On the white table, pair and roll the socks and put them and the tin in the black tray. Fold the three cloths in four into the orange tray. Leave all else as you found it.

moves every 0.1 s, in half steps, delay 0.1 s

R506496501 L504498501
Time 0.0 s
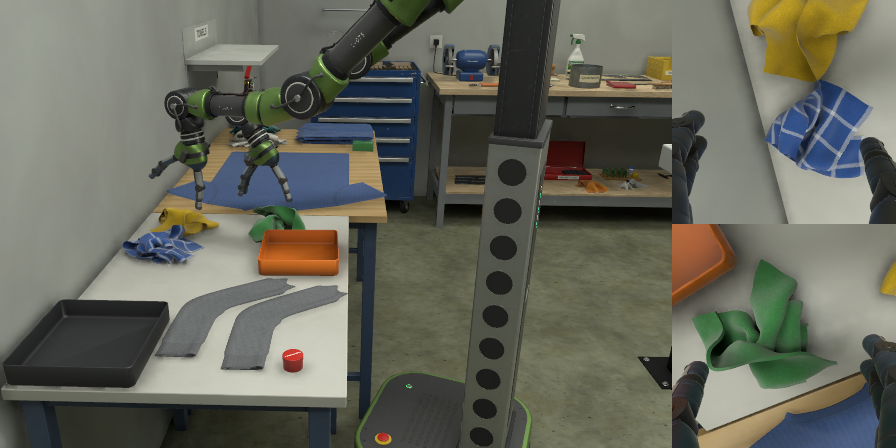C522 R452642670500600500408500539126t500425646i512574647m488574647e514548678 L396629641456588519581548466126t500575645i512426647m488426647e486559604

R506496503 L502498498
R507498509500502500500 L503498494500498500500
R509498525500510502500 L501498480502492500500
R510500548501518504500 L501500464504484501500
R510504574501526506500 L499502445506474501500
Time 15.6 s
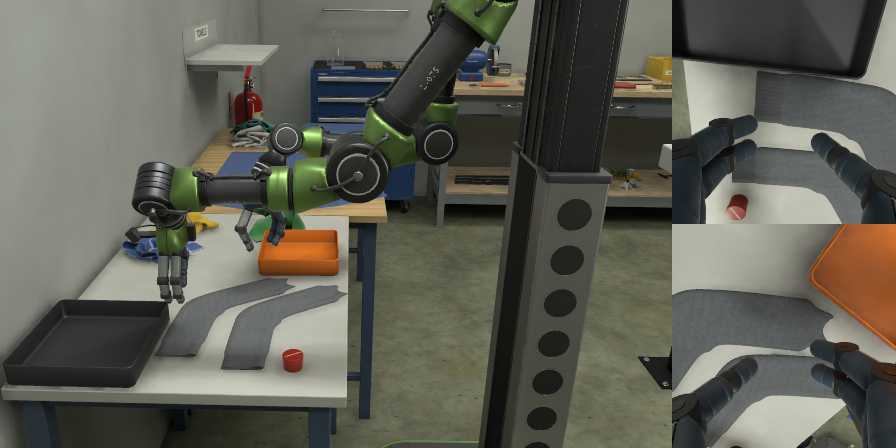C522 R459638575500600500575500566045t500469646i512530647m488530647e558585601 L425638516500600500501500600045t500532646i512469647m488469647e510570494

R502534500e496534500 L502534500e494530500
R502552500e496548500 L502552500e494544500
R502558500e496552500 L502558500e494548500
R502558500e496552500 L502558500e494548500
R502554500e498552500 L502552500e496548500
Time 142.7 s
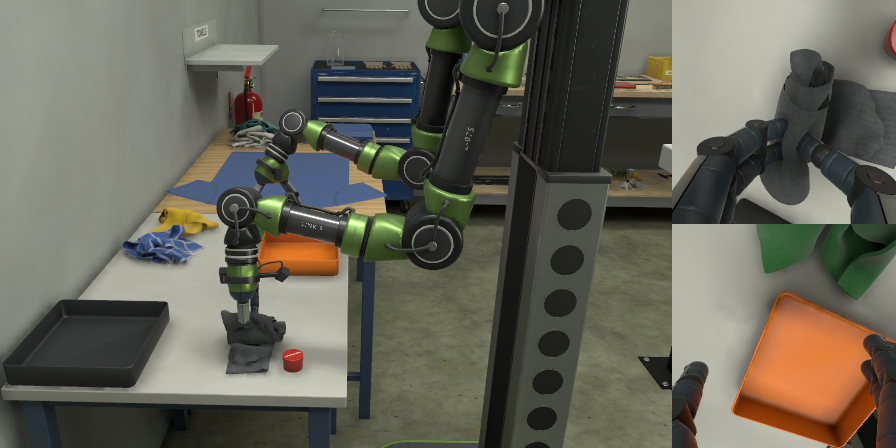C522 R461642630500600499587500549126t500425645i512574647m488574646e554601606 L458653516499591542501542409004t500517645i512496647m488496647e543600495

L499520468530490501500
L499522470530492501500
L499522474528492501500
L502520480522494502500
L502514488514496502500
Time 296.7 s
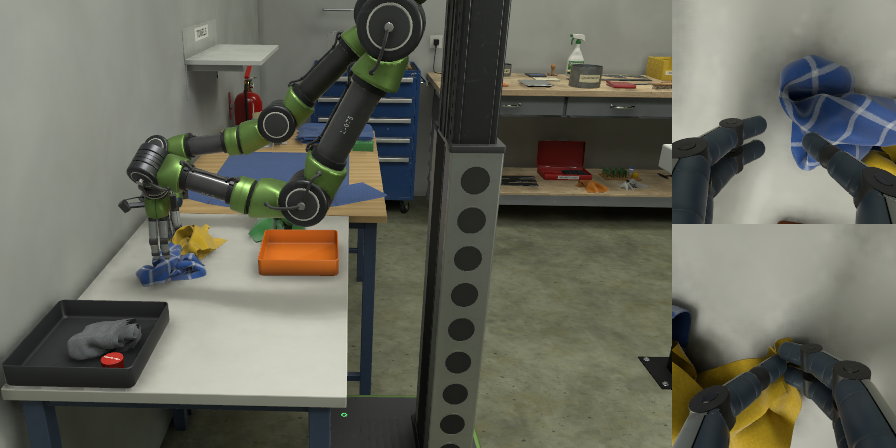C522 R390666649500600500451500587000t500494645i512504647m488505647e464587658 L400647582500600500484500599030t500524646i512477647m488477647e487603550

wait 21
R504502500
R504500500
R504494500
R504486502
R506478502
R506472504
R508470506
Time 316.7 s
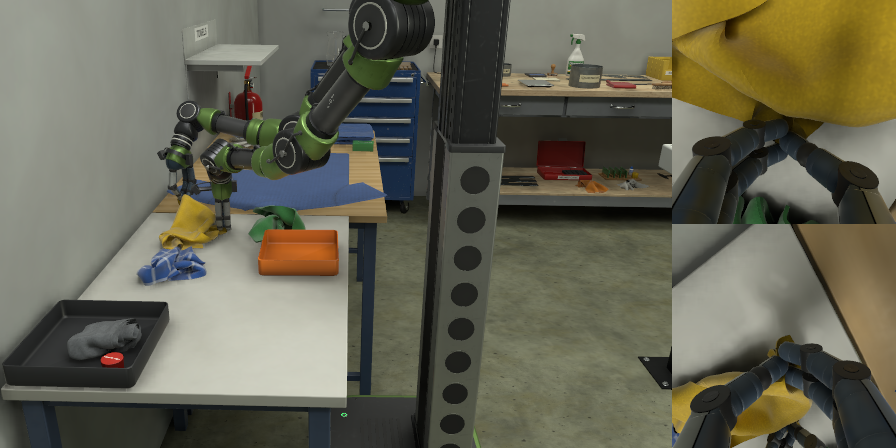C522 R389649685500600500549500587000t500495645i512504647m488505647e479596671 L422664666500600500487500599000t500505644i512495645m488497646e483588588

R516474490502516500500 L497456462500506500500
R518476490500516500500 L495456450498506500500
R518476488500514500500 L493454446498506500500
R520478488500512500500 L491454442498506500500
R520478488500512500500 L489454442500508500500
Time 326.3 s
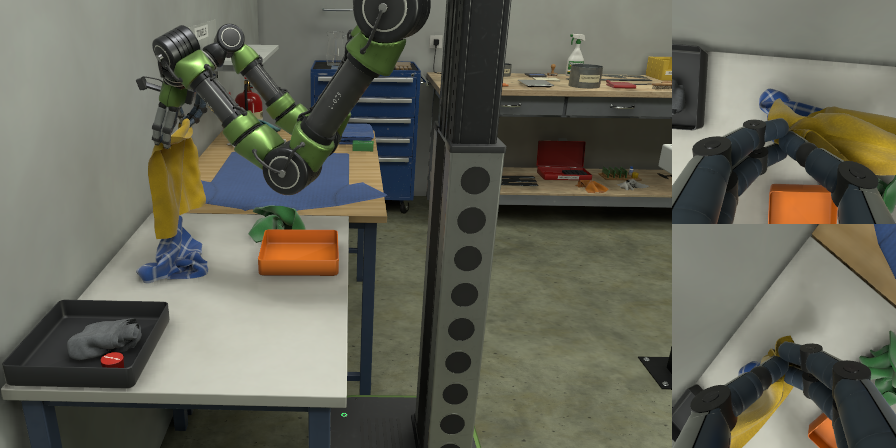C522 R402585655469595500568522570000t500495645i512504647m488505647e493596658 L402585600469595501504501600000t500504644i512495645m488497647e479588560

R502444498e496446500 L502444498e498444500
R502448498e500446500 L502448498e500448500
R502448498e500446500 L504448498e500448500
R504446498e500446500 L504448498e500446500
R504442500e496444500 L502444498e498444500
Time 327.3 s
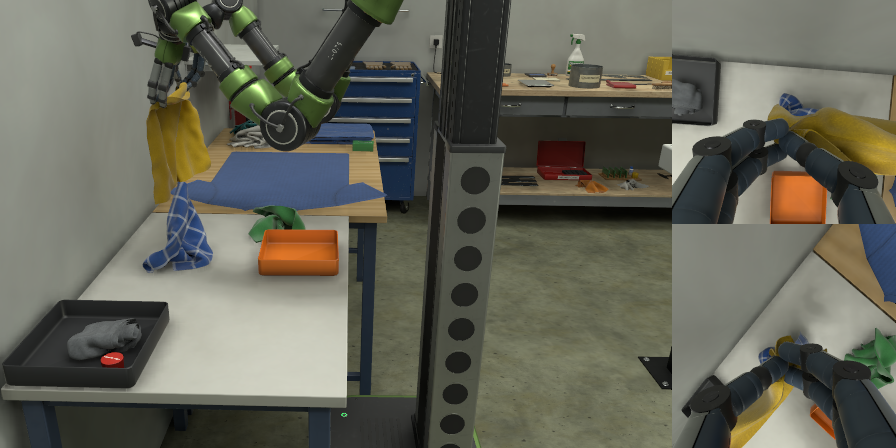C522 R402561655469595500568522570000t500495645i512504647m488505647e492573658 L401561600469595501504501600000t500504644i512495645m488497647e479565560

R502452498e504448498 L504454498e504448498
R504462498e506454498 L504462498e506456498
R504476498e504470498 Le504470498
L502488498
hold
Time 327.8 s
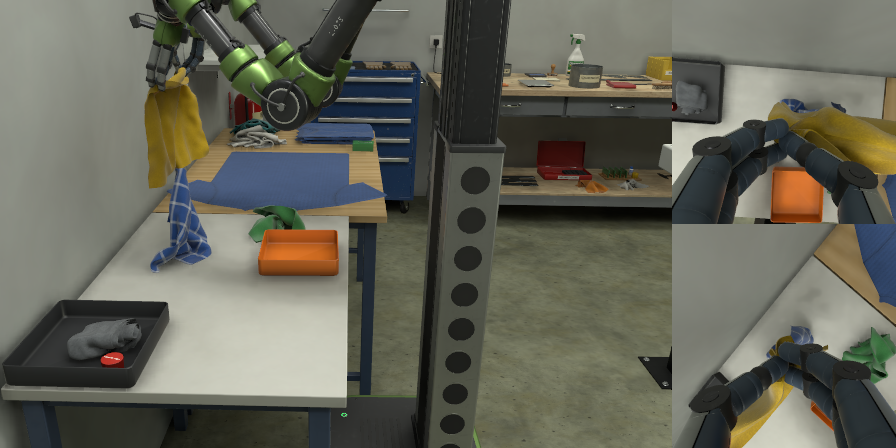C522 R402553655469595500568522570000t500495645i512504647m488505647e494563658 L402553600469595501504501600000t500504644i512495645m488497647e480555560

hold
hold
hold
hold
hold
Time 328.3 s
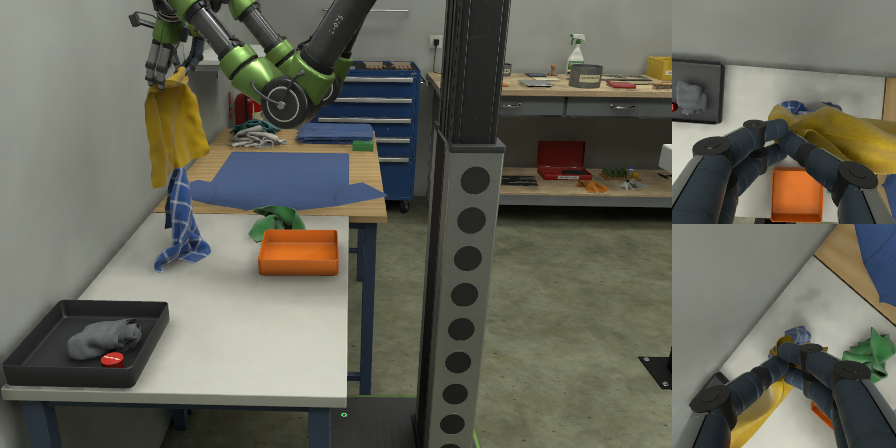C522 R402552655469595500568522570000t500495645i512504647m488505647e494563658 L401552600470595501504501600000t500504644i512495645m488497647e480555560

hold
B499501500
B493506500
R502498498 B482515500
L508496494500500502500 B470525500
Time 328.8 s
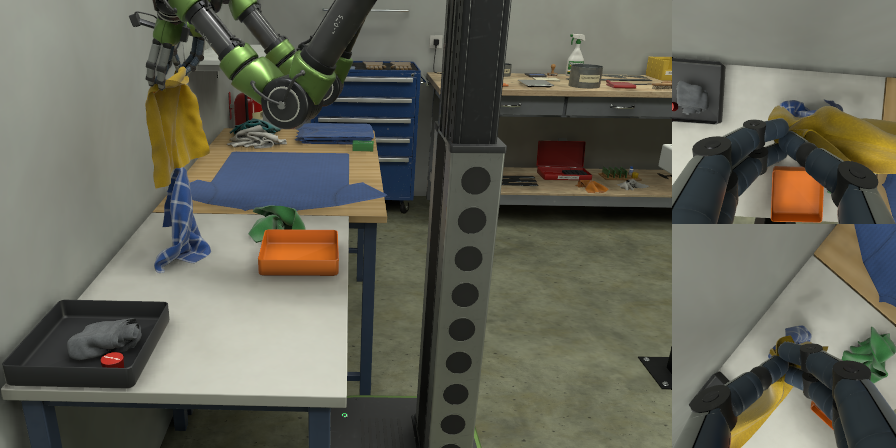C522 R403553654470595500568522569000t500495645i512504647m488505647e497563655 L402553599470595500504501600000t500504644i512495645m488497647e483555557

B461532500
B457536500
B457536500
B461533500
B468526500
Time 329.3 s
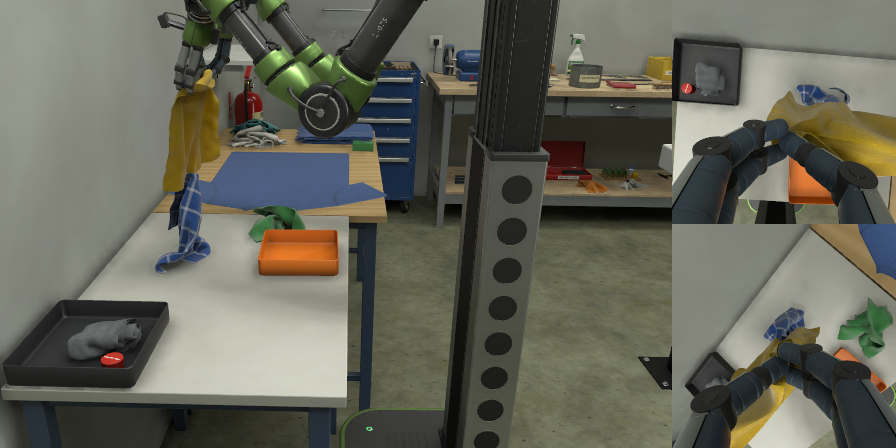C522 R424551636469595500568522570000t500495645i512504647m488505647e514563640 L424552581469595501504501600000t500504644i512495645m488497647e501555542

B479517500
hold
hold
hold
hold
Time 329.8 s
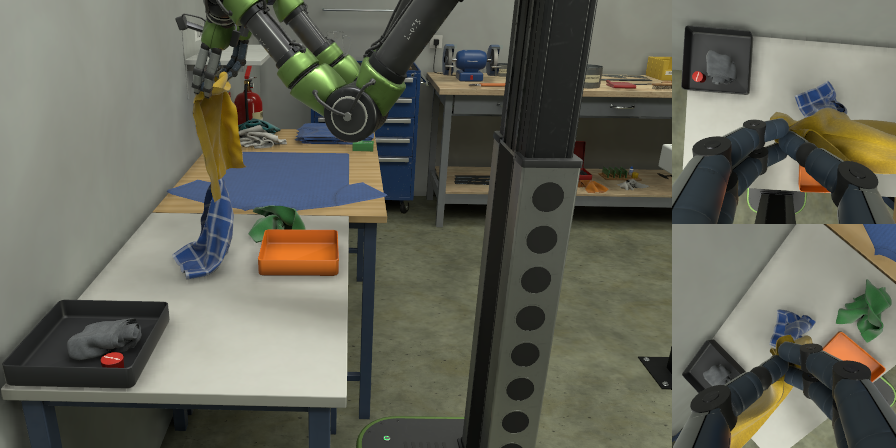C522 R433552629469595500568522570000t500495645i512504647m488505647e523562633 L432552574469595501504501600000t500504644i512495645m488497647e510555534

hold
R514492492
hold
hold
hold
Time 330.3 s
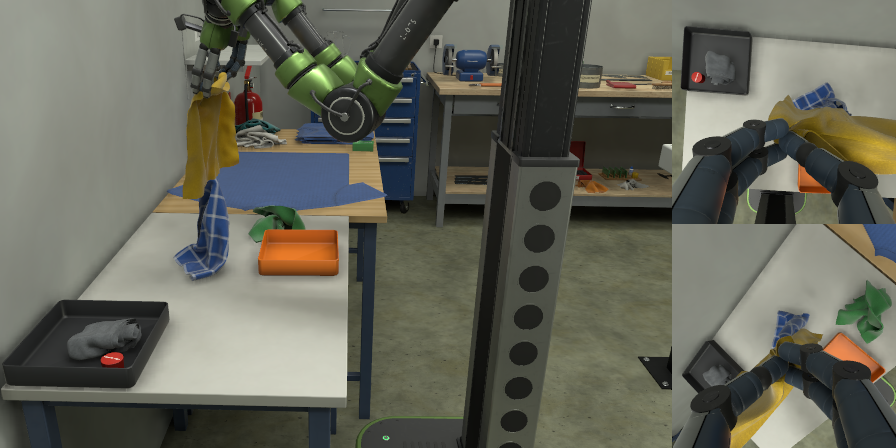C522 R433552629469595500568522570000t500495645i512504647m488505647e524563633 L432552574469595500504501600000t500504644i512495645m488497647e510555534

hold
hold
hold
hold
hold
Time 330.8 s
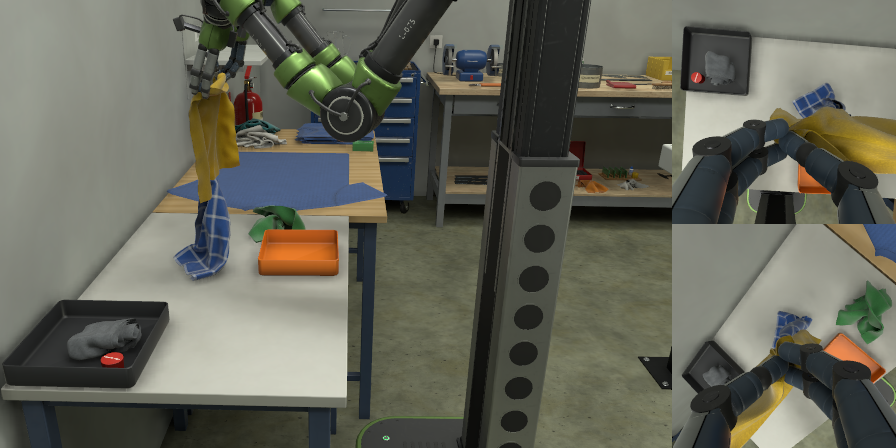C522 R432552630469595500568522570000t500495645i512504647m488505647e523563633 L431552575469595500504501600000t500504644i512495645m488497647e510555534

hold
hold
hold
hold
hold
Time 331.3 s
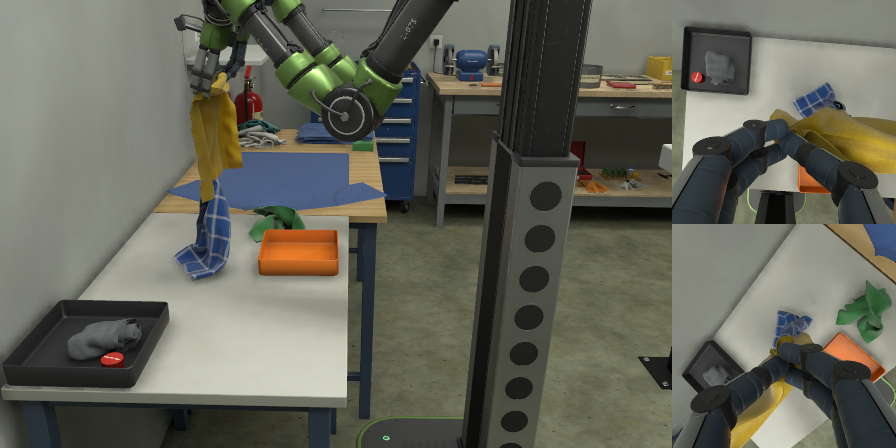C522 R432552629469595500568522570000t500495645i512504647m488505647e523563633 L431552574469595500504501600000t500504644i512495645m488497647e510555534

hold
hold
hold
hold
hold
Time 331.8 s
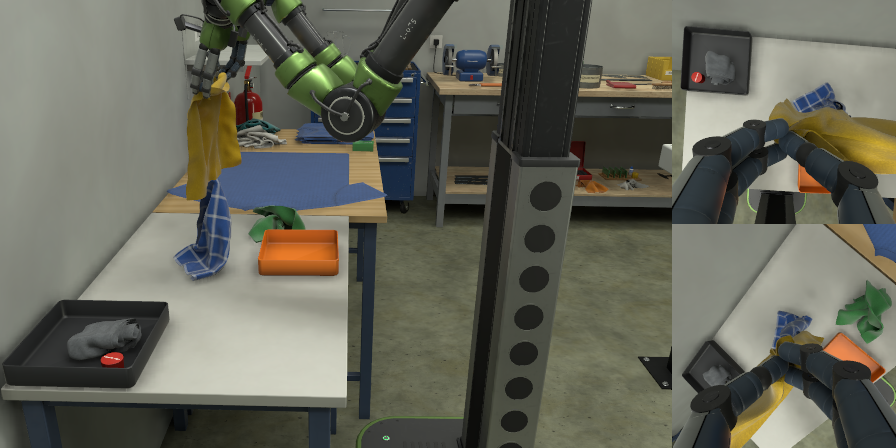C522 R432552629469595500568522570000t500495645i512504647m488505647e523563633 L431552574469595500504501600000t500504644i512495645m488497647e510555534

hold
hold
hold
R502496496 L502498496
R504494490500500502500 L504496490500498502500
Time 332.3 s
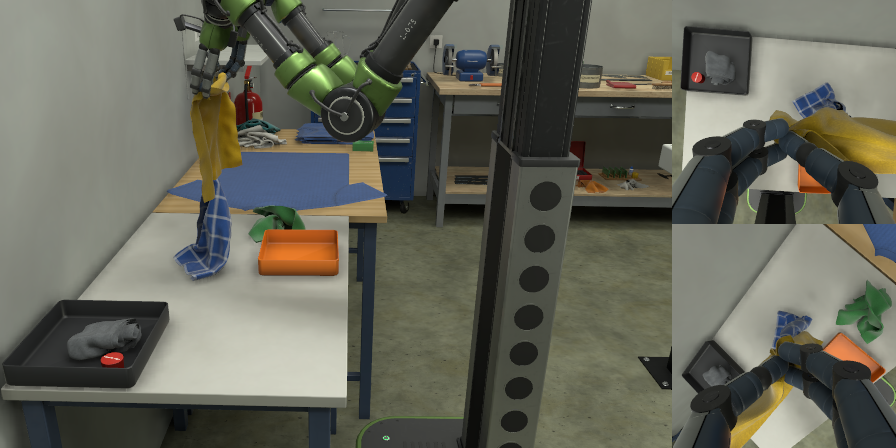C522 R432552630469595500568522570000t500495645i512504647m488505647e523563633 L431552575469595500504501600000t500504644i512495645m488497647e510555534

R504490478500498504500 L506490478502496504500
R507484466502498506500 L507484464502494506500
R509478452502498508500 L509476450504492508500
R511472440502498510500 L509472440504490510500
R511470434502496512500 L509470434504488512500
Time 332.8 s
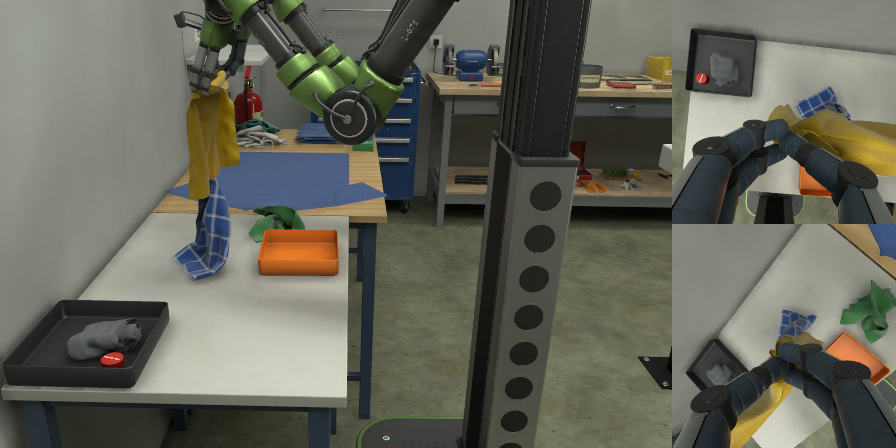C522 R433550624466594501567524570000t500495645i512504647m488505647e524563630 L432550568466594501501500600000t500504644i512495645m488497647e512557531

R509470432502496512500 L509470432504488512500
R509470434502496512500 L511470434504488512500
R509470434500496512500 L511470434506490512500
R513472434500496512500 L511472434504490510500
R513476432500496510500 L513478432504490510500
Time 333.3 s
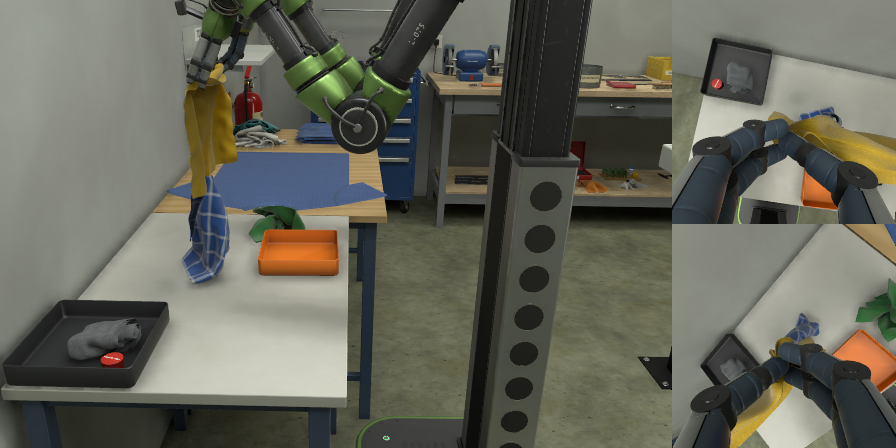C522 R434543609458591501563528573000t500495645i512504646m488505647e525563625 L433543554457590501492495600000t500504644i512495645m488497647e514559525

R517482432502498508500 L515482432504490508500
R519488432502498506500 L519488432504490506500
R521492430500498506500 L521492430504492504500
R521494430500498506500 L521494430504492504500
R521496432 L521496430502494504500
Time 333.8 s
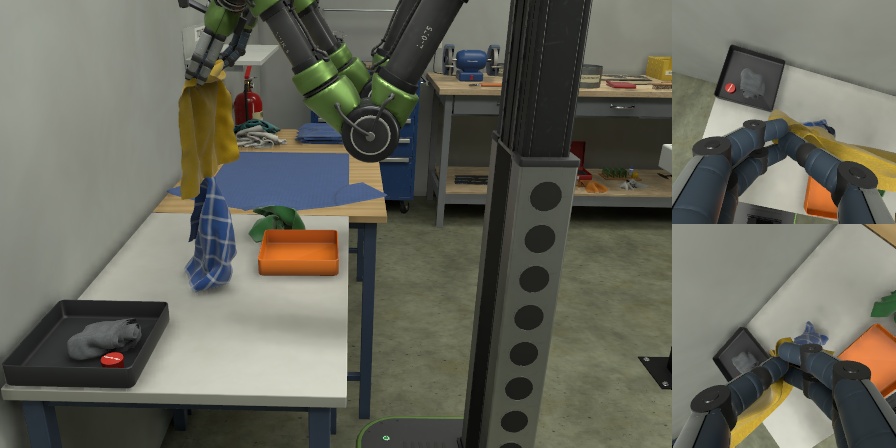C522 R437540595453588501560531574000t500495645i512504646m488505647e527564620 L436540540453588501486491599000t500504644i512495645m488497647e518561519

R521496432500498504500 L521496432502492504500
R521496432500498504500 L521496432502492504500
R521496430500498504500 L521496432504492504500
R521496432502498504500 L521496432504494504500
R521494432500498504500 L521496432504494504500
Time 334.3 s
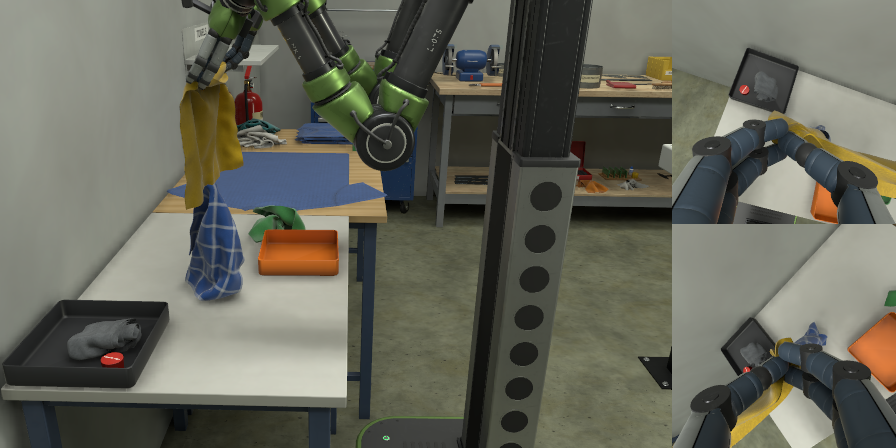C522 R440540581451587501558532575000t500495645i512504646m488505647e529564615 L440540526451587501482489598000t500504644i512495645m488497647e522563514

R519496440500498504500 L519496438502494502500
R517496450 L515496448502494502500
R511498466 L511496466
R508498480500500502500 L508498480
L506498492
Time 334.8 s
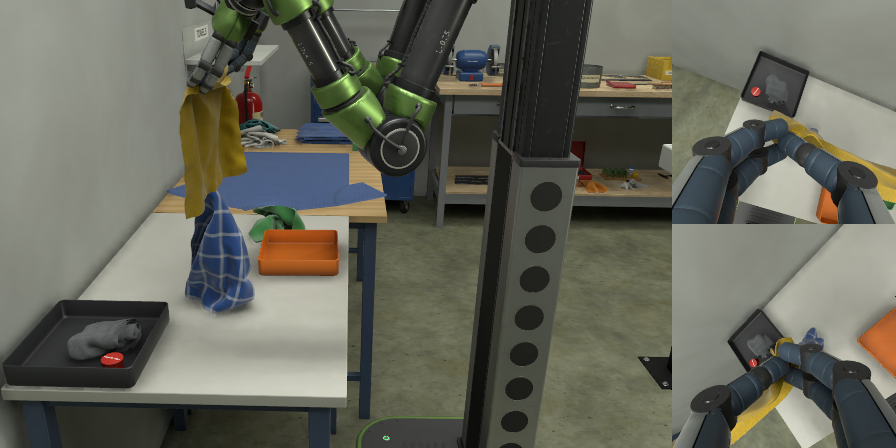C522 R444539569449586501557533576000t500495645i512504646m488505647e530563611 L443539513449586501478486597000t500504644i512495645m488497647e525563509

hold
R504498502
hold
hold
hold
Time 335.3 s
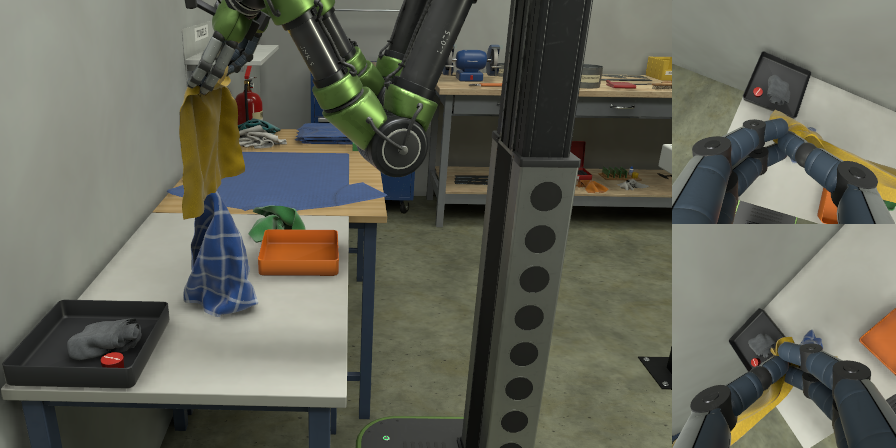C522 R444539567448586501556533576000t500495645i512504646m488505647e530563610 L443539512449586501478486597000t500504644i512495645m488497647e525563509

L502498502500500502500
R502498504 L502498504
L504498506
R504498504
R504500504
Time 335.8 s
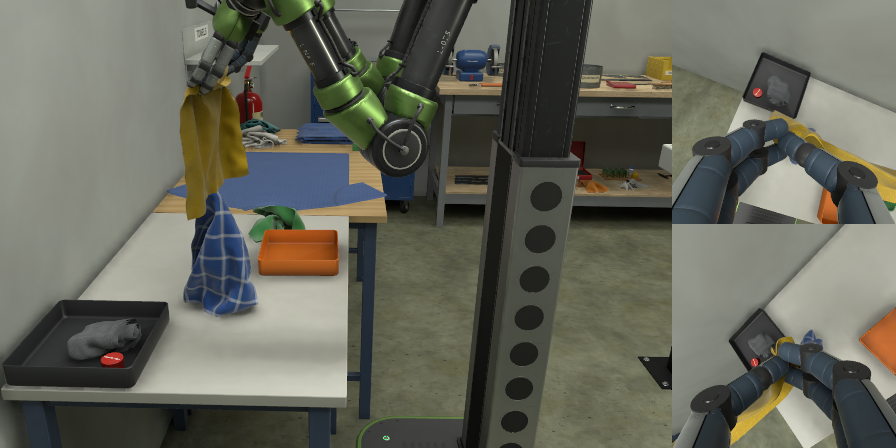C522 R444539568448586501556533576000t500495645i512504646m488505647e530563610 L443539512448586501478486597000t500504644i512495645m488497647e525563509

L502498502
hold
R502498502
hold
hold
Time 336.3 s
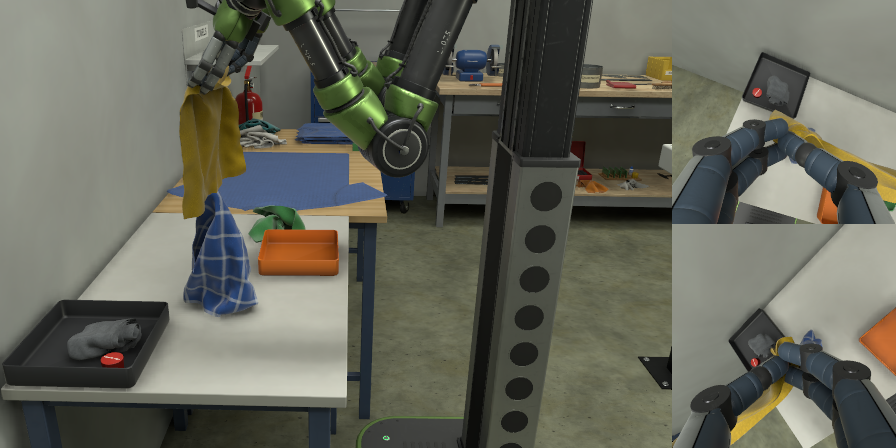C522 R444539568448586501556533576000t500495645i512504646m488505647e530563610 L443539513448586501478486597000t500504644i512495645m488497647e525563509

hold
hold
hold
hold
hold
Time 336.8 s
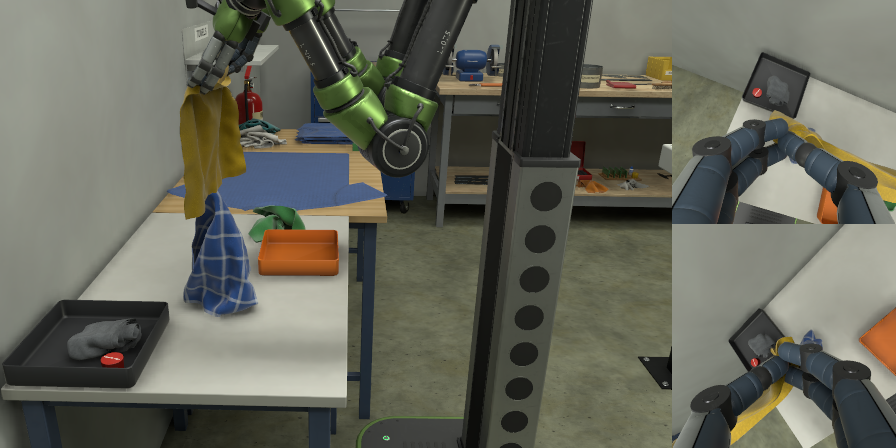C522 R444539568448586501556533576000t500495645i512504646m488505647e530563610 L443539513448586501478486597000t500504644i512495645m488497647e525563509

hold
hold
hold
hold
hold
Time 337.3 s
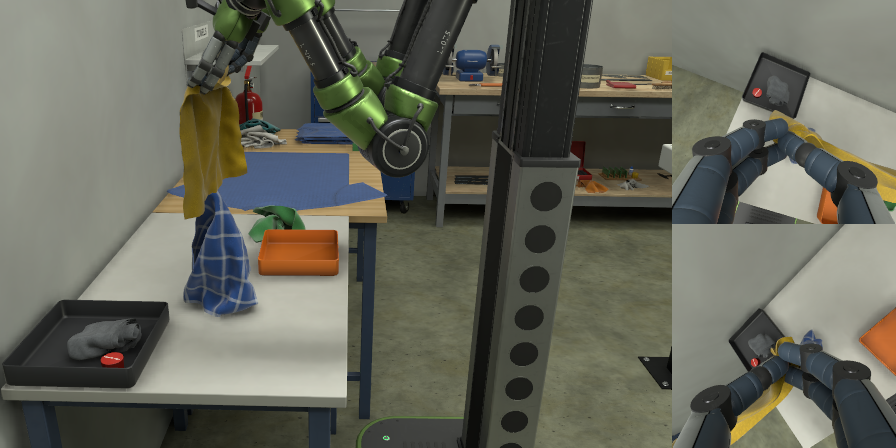C522 R444539568448586501556533576000t500495645i512504646m488505647e530563610 L443539513448586501478486597000t500504644i512495645m488497647e525563509

L502496502
R502494504 L502494504502498500500
R500488508 L500488506502496500500
R500480512500500502500 L500480510504494502500
R498472514 L498472514504492502500
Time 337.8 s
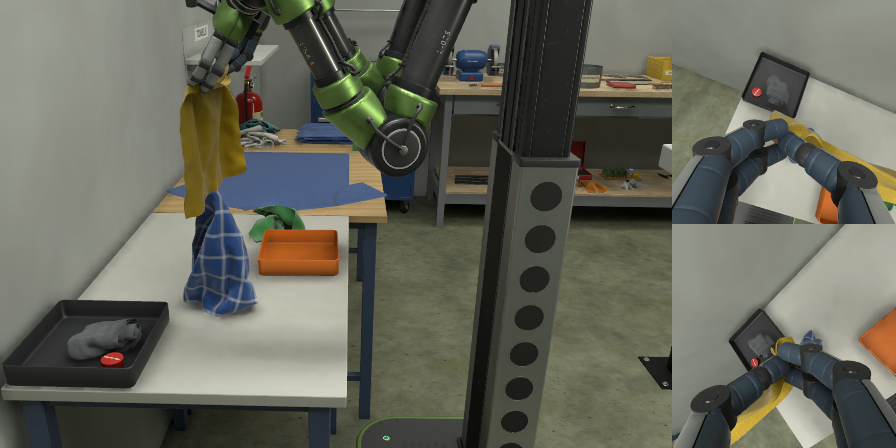C522 R444538568448586501556533576000t500495645i512504646m488505647e529563610 L443538513448586501477485596000t500504644i512495645m488497647e524563509

R496468516500500504500 L496468516506490504500
R496464518 L494464518506490504500
R496464518500500504500 L494464518508490504500
R496466518 L496466518506490504500
R496472516 L498472514506490502500
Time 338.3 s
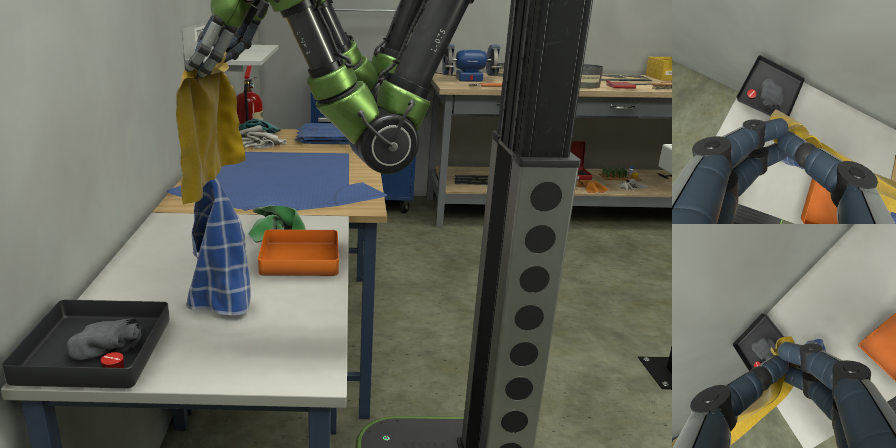C522 R443532571447585501556534576000t500495645i512504646m488505647e526562609 L442532516447585501471481594000t500503644i512495645m488497647e521562509

R498480512 L500480510
R500486508 L500488508
R502492504500500502500
L502496502
L502496500500500502500
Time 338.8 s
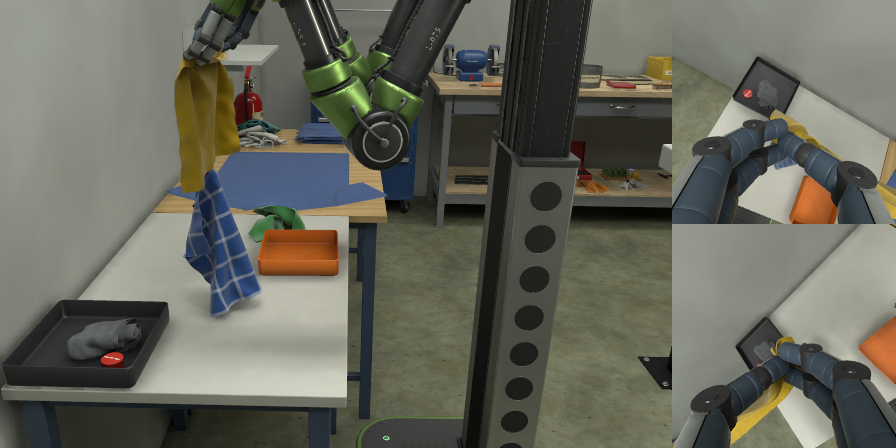C522 R442528573446584501555535576000t500495645i512504646m488505647e523560608 L441528518446584501467478592000t500503643i512495645m488497647e518561509

hold
L504498502
hold
hold
L502498502
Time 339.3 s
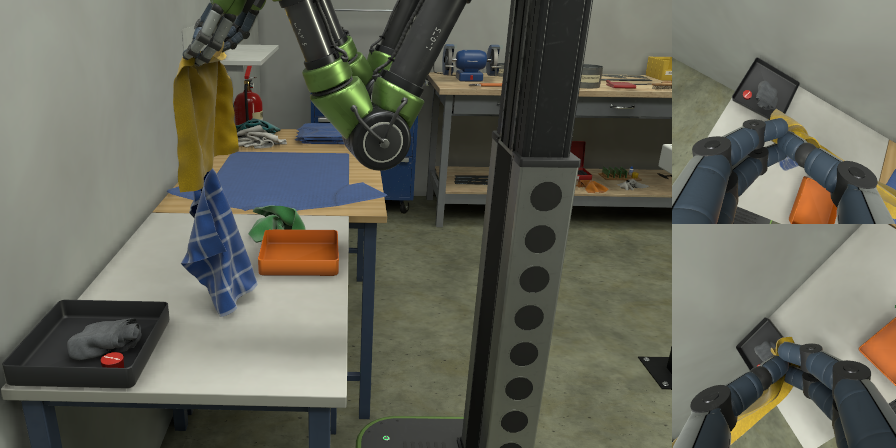C522 R442528573445584501555535576000t500495645i512504646m488505647e523560608 L441528518446584501468478592000t500503643i512495645m488497647e518561509

hold
hold
hold
hold
hold
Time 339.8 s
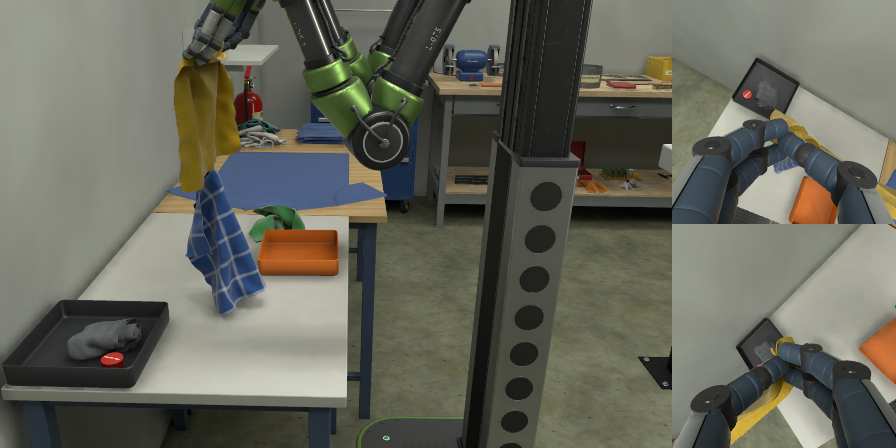C522 R442528573445584501555535576000t500495645i512504646m488505647e523560608 L441528518446584501468478592000t500503643i512495645m488497647e518561509

hold
hold
hold
hold
hold
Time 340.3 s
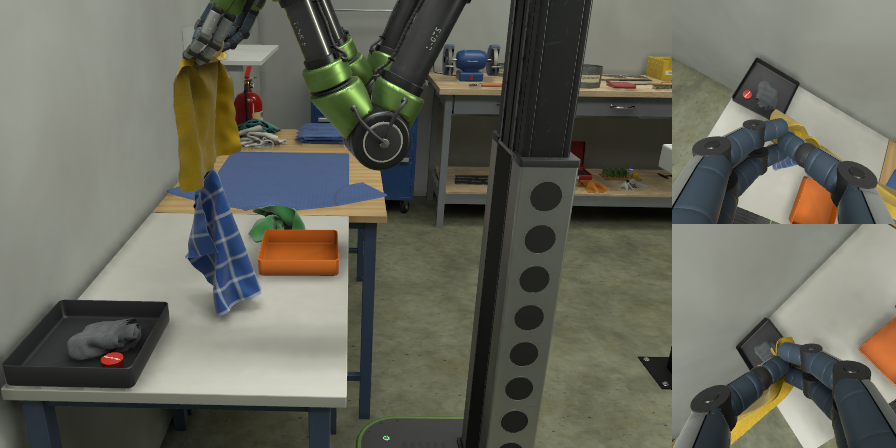C522 R442528573445584501555535576000t500495645i512504646m488505647e523560608 L441528518446584501468478592000t500503643i512495645m488497647e518561509

hold
hold
hold
hold
hold
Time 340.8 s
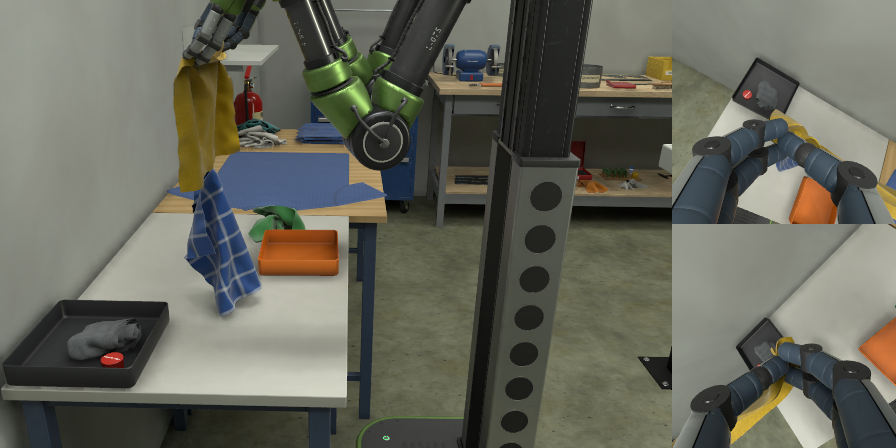C522 R442528573445584501555535576000t500495645i512504646m488505647e523560608 L441528518446584501468478592000t500503643i512495645m488497647e518561509

hold
hold
hold
R502500504 L502500504
R498502506 L500502506
R492510514500500498500 L494508514498502498500
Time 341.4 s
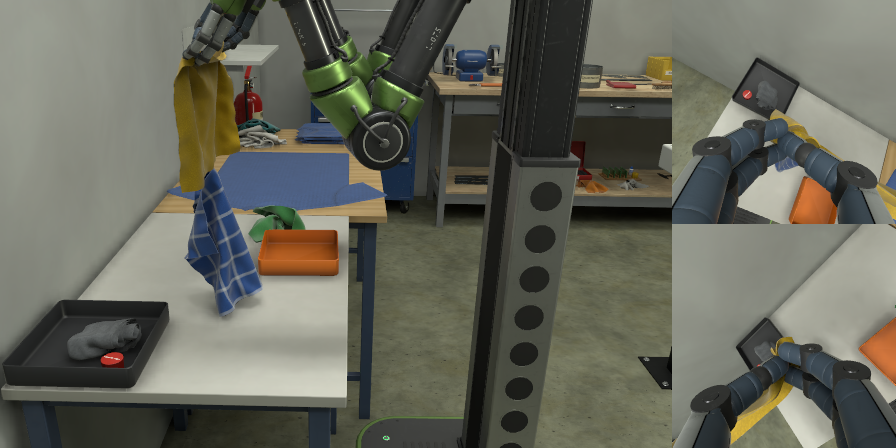C522 R442528573445584501555535576000t500495645i512504646m488505647e523560608 L441528518446584501468478592000t500503643i512495645m488497647e518561509

R486516524 L486516522496504498500
R479524532 L479524532494506498500
R475528538500500498500 L475530540494508498500
R473532543500500496500 L473532543494510496500
R473534543 L473534543494510496500
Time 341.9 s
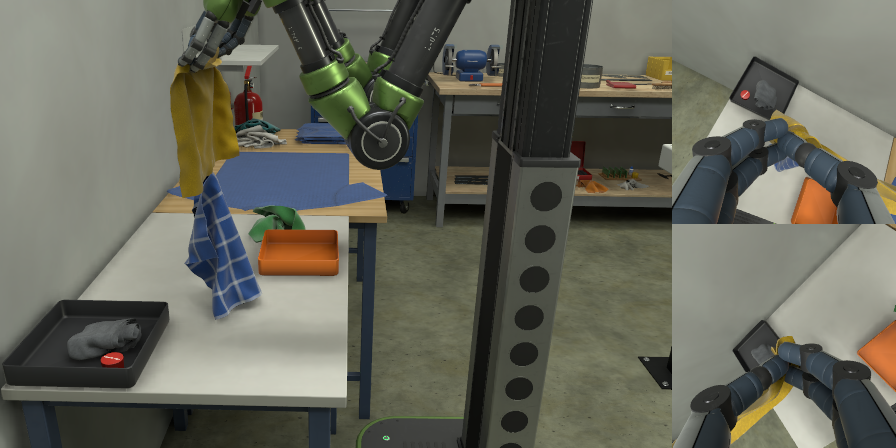C522 R437533578447585501556534576000t500495645i512504646m488505647e523561613 L437533523447585501471481594000t500503643i512495645m488497647e518561513

R477540536500500496500 L477540536494510496500
R481546528500500496500 L483544530494510498500
R486552522500500496500 L486550522494510498500
R490556516498500496500 L490554518494510496500
R492558516498502496500 L492558514494510496500
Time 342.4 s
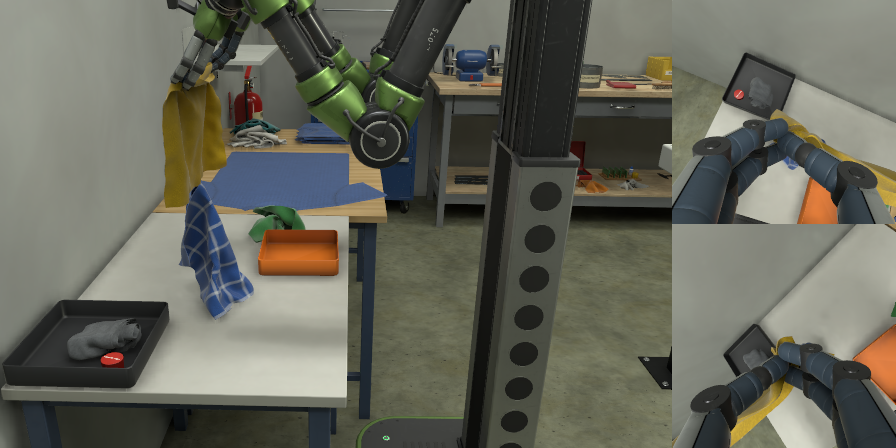C522 R433541585450586501557532576000t500495645i512504646m488505647e526563617 L432541530449586500476486596000t500503643i512495645m488497647e520562515

R492558514498502496500 L492560514494510496500
R492558514500502496500 L492560512494510496500
R492560514500502496500 L492558514494512496500
R492560512500502496500 L492560512496512496500
R494560512 L494560512496510496500
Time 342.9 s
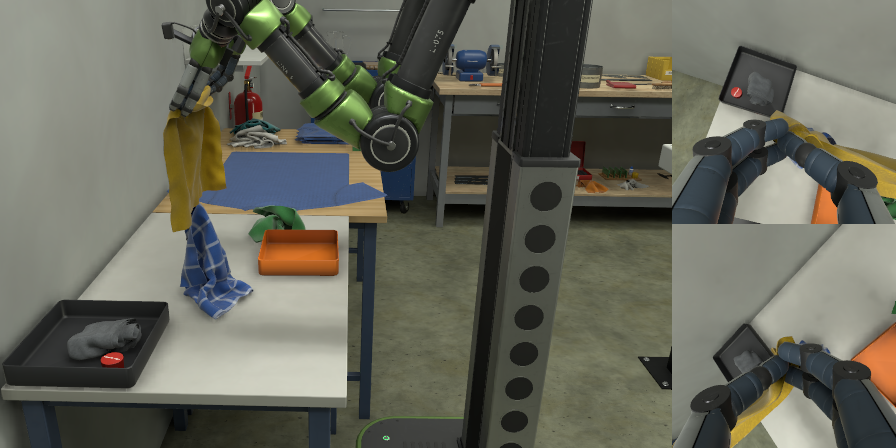C522 R430554588453588501559531575000t500495645i512504646m488505647e531565620 L430554532452588500484491598000t500503643i512495645m488497647e524564517

R496560510498500496500 L494560510496510496500
R496560510498502496500 L496560510494508496500
R496560510498502494500 L496560508494508494500
R494560510 L496560510496508494500
R492558512500502496500 L492556512496510496500
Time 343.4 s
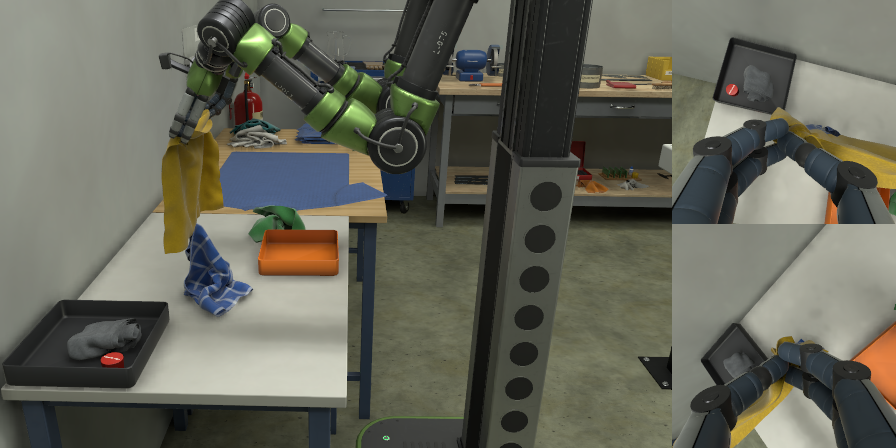C522 R429567590456590501561530574000t500495645i512504646m488505647e536567622 L428568535456590500490495599000t500503643i512495645m488497647e528565517

R488556516500502496500 L488554516496510496500
R482550522500502496500 L482550522496508496500
R479548528 L478548526496508498500
R475544530498502498500 L475544530496508498500
R473544533498502498500 L473544533496508498500
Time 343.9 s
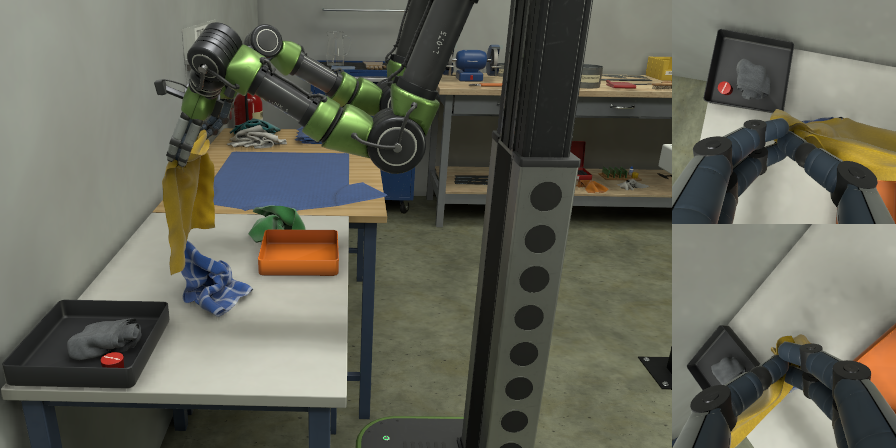C522 R425579593458591501562528573000t500495645i512504646m488505647e537567623 L425579538458591500497498600000t500503643i512495645m488497647e527565518

R473542533498504498500 L473542533498508498500
R473542533 L473544533498508498500
R473542533498504498500 L473542533498508498500
R473542533 L473544533496508498500
R473542533498502496500 L473542533496508498500
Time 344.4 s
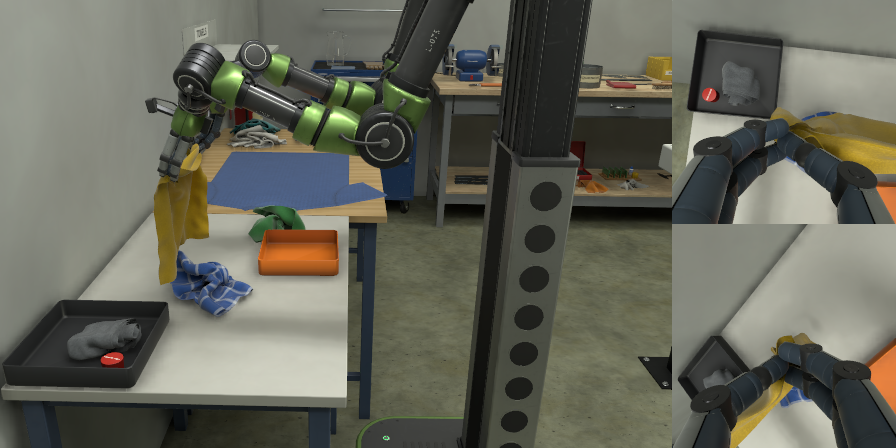C522 R419589600460592501564527572000t500495645i512504646m488505647e535566625 L418589545460592501502500600000t500503643i512495645m488497647e523563520

R473542533500502496500 L473542531496508498500
R475538530 L475538528498508498500
R478532524500502498500 L478532524498506498500
R486522516 L486522516
R494512510 L494510510
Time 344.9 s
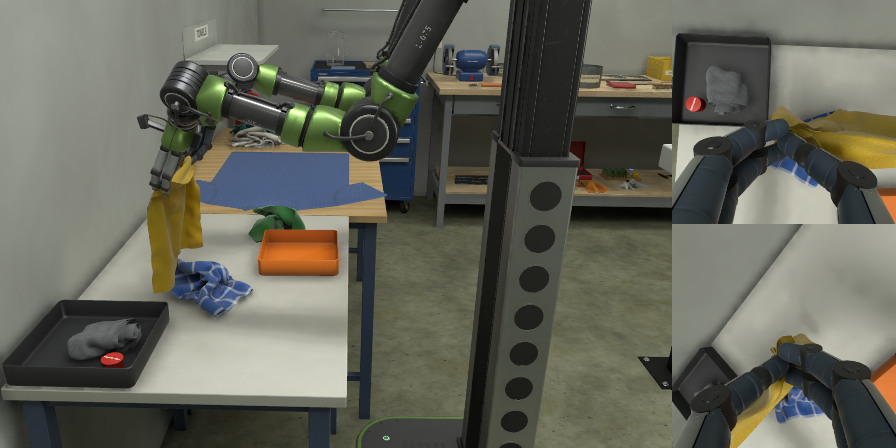C522 R412599607463593501566526570000t500495645i512504646m488505647e530565626 L411599552462593500508503600000t500503643i512495645m488497647e516560523

R500504504 L500504504500502500500
hold
hold
hold
hold
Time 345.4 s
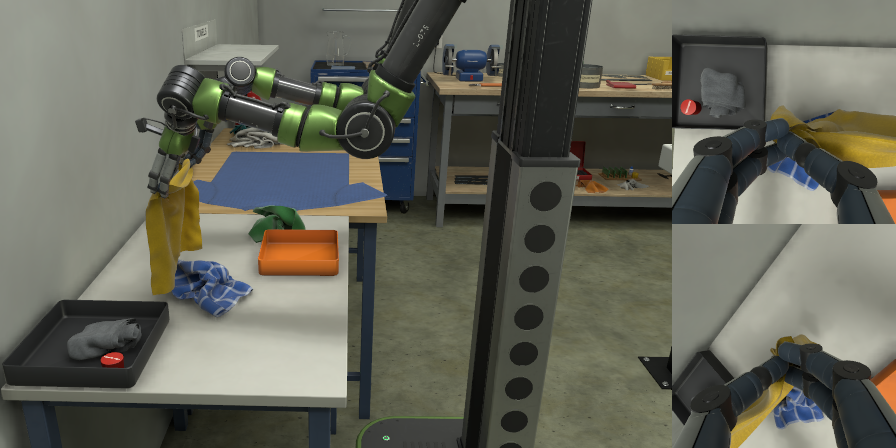C522 R412600608463593501566526570000t500495645i512504646m488505647e530565626 L411600553462593501509503600000t500503643i512495645m488497647e515560523

hold
R500498498 L502498498
hold
hold
hold
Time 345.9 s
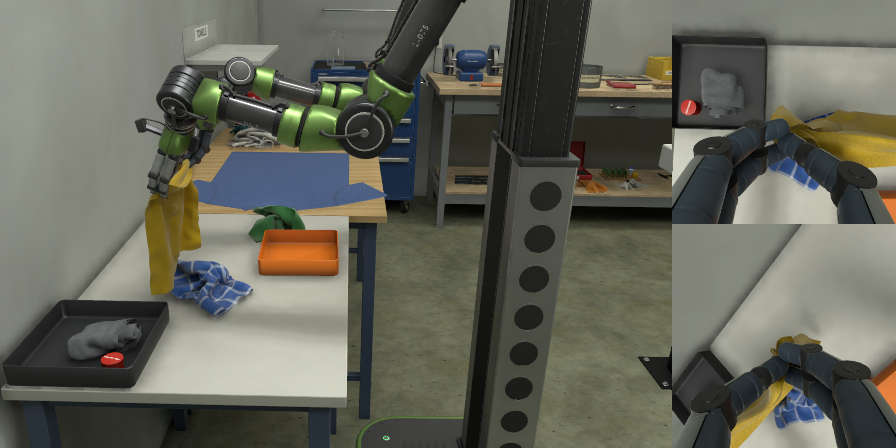C522 R411600608463593501566526570000t500495645i512504646m488505647e530565626 L411600553462593501509503600000t500503643i512495645m488497647e515560523

hold
hold
hold
hold
hold
